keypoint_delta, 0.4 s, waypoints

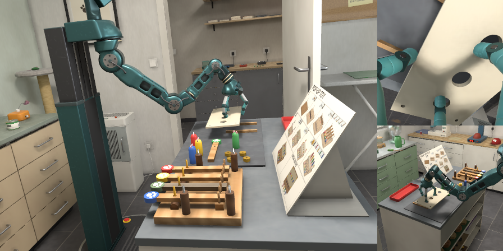R 179 380 1458, 0 100 0, -98 0 20, 89, tips 0 -42 152, 50 29 152, -51 29 152. Base. Camera 466, -3 28 96, 100 10 0

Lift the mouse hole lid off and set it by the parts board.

R500525499484500504514500497t501508498i478487497m524495498 B500500500
